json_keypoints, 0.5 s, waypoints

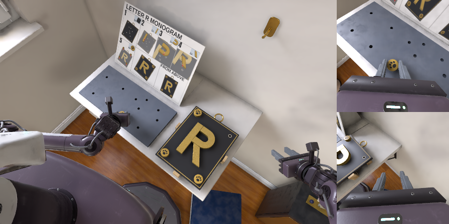R 490 -440 103, 54 39 -74, 59 -81 0, 40. L 417 208 19, 58 24 -78, 38 -93 0, 32. Base. Camera 125 -172 906, 39 20 -90, 41 -91 -2
{"right": {"points": [424.9, -487.0, 192.6, 472.0, -415.7, 103.3, 507.1, -464.1, 103.1]}, "left": {"points": [347.4, 179.4, 112.8, 427.0, 184.1, 19.5, 407.4, 231.8, 19.4]}, "base": [0.0, 0.0, 0.000]}

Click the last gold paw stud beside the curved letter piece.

{"right": {"points": [424.8, -486.9, 192.7, 471.9, -415.6, 103.3, 507.0, -464.0, 103.2]}, "left": {"points": [348.4, 175.0, 130.1, 426.4, 183.4, 36.9, 410.4, 222.5, 36.6]}, "base": [-0.1, 0.0, 0.000]}
